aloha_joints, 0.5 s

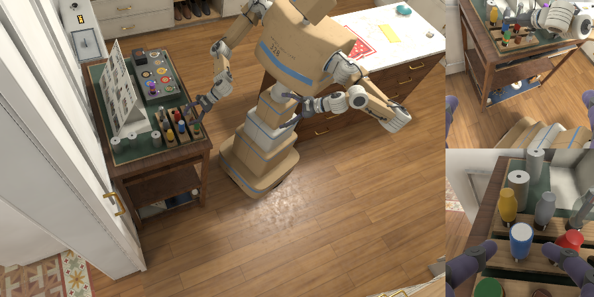R joints 53 5 -64 75 11 -80 152, 609 -111 1011, 76 -19 -62, -24 -97 0, 46, tips 0 -32 146, 0 31 147. L joints 82 82 -53 139 -55 19 -145, 340 222 1203, 38 -69 -61, -68 -66 33, 126, tips 0 75 146, 0 -74 147. Torso joints 589. Base. Camera 1156 627 2224, -40 -35 -85, -75 65 8
[1.437, 1.435, -0.929, 2.418, -0.962, 0.337, -2.523, 1.00, 0.000, 0.075, 0.146, 0.000, -0.074, 0.147, 0.917, 0.083, -1.119, 1.301, 0.195, -1.402, 2.647, 0.37, 0.000, -0.032, 0.146, 0.000, 0.031, 0.147, 0.589, 0.000, 0.000, 0.000]

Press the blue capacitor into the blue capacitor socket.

[1.437, 1.436, -0.929, 2.420, -0.961, 0.337, -2.523, 1.00, 0.000, 0.075, 0.146, 0.000, -0.074, 0.147, 0.906, 0.012, -1.063, 1.076, 0.242, -1.223, 2.562, 0.30, 0.000, -0.028, 0.146, 0.000, 0.026, 0.147, 0.589, 0.000, 0.000, 0.000]
